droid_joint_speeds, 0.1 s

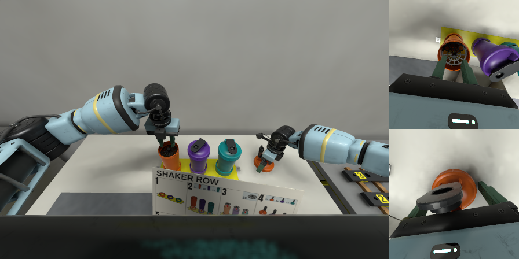R joints 82 53 -103 85 -99 63 -11, 459 -366 9, 0 0 -100, 72 -69 0, 110. L joints 86 29 -77 103 -100 99 67, 432 110 203, 1 0 -100, -9 -100 0, 36. Torso joints 512. Base. Camera 101 0 616, 71 0 -71, 0 -100 0

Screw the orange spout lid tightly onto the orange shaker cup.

[-0.01, -0.01, 0.00, -0.02, 0.00, 0.00, -0.01, 0.29, 0.00, 0.00, 0.00, -0.01, 0.00, 0.00, 0.00, 0.31, 0.000, 0.000, 0.000, 0.00]
